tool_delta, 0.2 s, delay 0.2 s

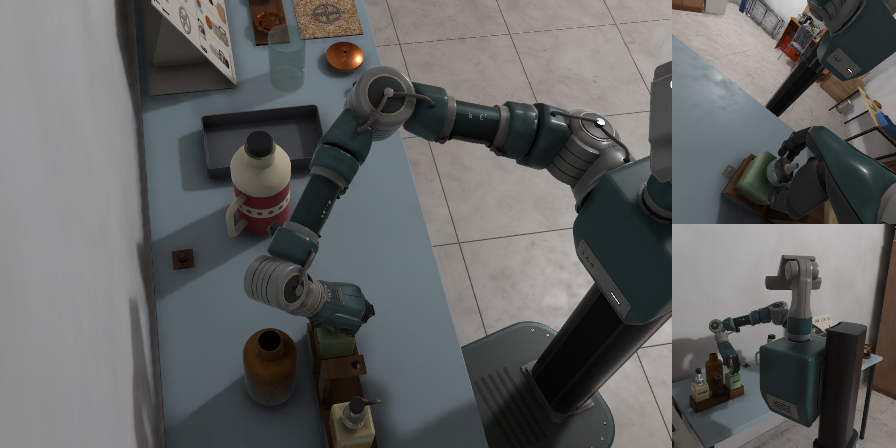R 72 1213 552, -1 100 0, 98 1 20, 46, tips 14 17 124, 24 78 125, 6 77 125, -10 40 61, -22 40 56. Base. Camera 1357, 5 85 52, 100 -6 0

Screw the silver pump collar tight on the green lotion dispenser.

R500501500500500398500t501500500i500499500m500500500r500500503l500500502 B500500500
